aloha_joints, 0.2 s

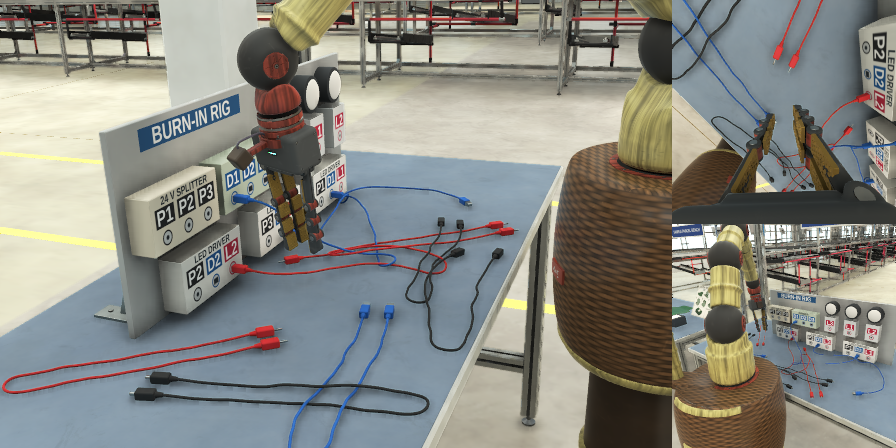R joints -14 30 25 79 -9 54 155, 625 113 153, -12 -16 -98, 70 -71 2, 30. Torso joints 274. Camera 572 1162 558, 1 -94 -35, -100 1 -4
[-0.240, 0.529, 0.440, 1.384, -0.149, 0.948, 2.701, 0.23, 0.274]

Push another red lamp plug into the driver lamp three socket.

[-0.238, 0.677, 0.405, 1.239, -0.089, 0.998, 2.883, 0.23, 0.274]
